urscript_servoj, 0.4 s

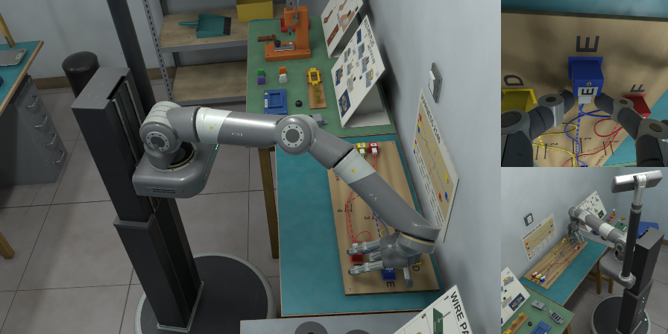R joints 2 81 -36 48 -96 -99 -17, 708 -101 846, -20 36 -91, -97 -22 12, 23, tips 0 -24 176, 30 110 168, 0 22 178, -30 108 169. Torso joints 855. Base. Camera 622 -1048 2130, -22 70 -68, 97 20 -11
servoj([0.0294, 1.4210, -0.6291, 0.8374, -1.6804, -1.7210, -0.2984])
rq_move(217)
set_thumb([0.000, -0.024, 0.176])
set_index([0.030, 0.110, 0.168])
set_middle([0.000, 0.022, 0.178])
set_ring([-0.030, 0.108, 0.169])
set_torso([0.855])
set_base([0.000, 0.000, 0.0000])

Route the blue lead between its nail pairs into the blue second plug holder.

servoj([0.0170, 1.3857, -0.6327, 0.8722, -1.6830, -1.7300, -0.2988])
rq_move(214)
set_thumb([0.000, -0.025, 0.176])
set_index([0.030, 0.123, 0.158])
set_middle([0.000, 0.023, 0.178])
set_ring([-0.030, 0.124, 0.157])
set_base([0.000, 0.000, 0.0003])
